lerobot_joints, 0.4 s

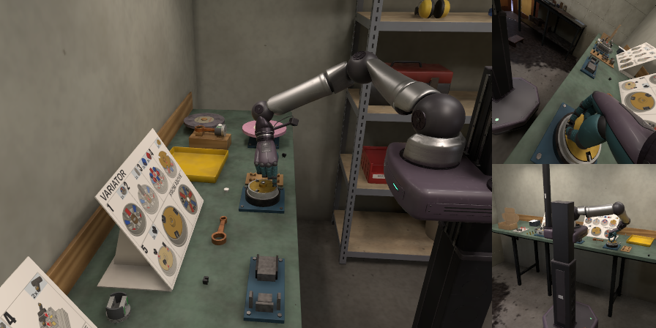R joints 69 82 59 73 -35 78 -104, 447 -229 79, -15 -1 -99, -2 100 -1, 4, tips 15 34 124, 15 61 125, 6 45 62, -10 43 56, -22 42 51. Torso joints 838. Base. Camera 443 925 709, 8 -89 -44, -100 -9 0
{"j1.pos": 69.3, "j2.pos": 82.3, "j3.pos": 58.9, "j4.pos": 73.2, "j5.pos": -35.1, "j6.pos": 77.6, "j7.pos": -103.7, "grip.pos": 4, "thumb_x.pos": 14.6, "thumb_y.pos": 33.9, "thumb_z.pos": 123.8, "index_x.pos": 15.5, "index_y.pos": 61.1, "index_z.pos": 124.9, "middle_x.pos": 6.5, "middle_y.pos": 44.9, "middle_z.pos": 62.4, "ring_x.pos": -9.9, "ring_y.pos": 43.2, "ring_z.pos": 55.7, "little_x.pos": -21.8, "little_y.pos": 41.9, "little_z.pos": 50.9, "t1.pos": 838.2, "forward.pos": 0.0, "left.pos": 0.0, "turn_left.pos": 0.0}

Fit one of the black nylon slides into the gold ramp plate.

{"j1.pos": 69.0, "j2.pos": 82.8, "j3.pos": 58.6, "j4.pos": 72.7, "j5.pos": -35.2, "j6.pos": 77.4, "j7.pos": -103.9, "grip.pos": 0, "thumb_x.pos": 16.5, "thumb_y.pos": 43.3, "thumb_z.pos": 120.4, "index_x.pos": 17.4, "index_y.pos": 52.1, "index_z.pos": 122.2, "middle_x.pos": 6.4, "middle_y.pos": 45.0, "middle_z.pos": 62.3, "ring_x.pos": -10.1, "ring_y.pos": 43.5, "ring_z.pos": 55.6, "little_x.pos": -21.5, "little_y.pos": 41.9, "little_z.pos": 50.9, "t1.pos": 838.2, "forward.pos": 0.0, "left.pos": 0.0, "turn_left.pos": 0.0}
